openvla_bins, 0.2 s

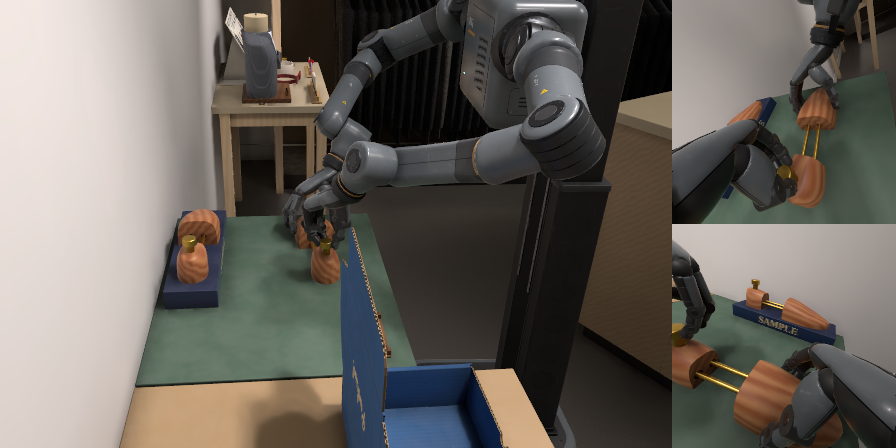R -50 4 1459, 6 100 5, -99 6 -16, 76, tips 17 0 124, 28 93 125, 6 94 124, -17 92 121. L -17 31 1286, -1 90 44, 79 28 -54, 16, tips 17 -30 123, 25 -62 124, 6 -63 124, -13 -40 60. Base. Camera 703, 2 -89 -46

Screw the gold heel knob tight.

128 128 128 128 128 128 163 128 128 128 128 128 128 128 128 128 128 128 128 128 129 127 127 174 153 3 128 130 129 128 126 129 128 127 129 128 128 127 128 128 128
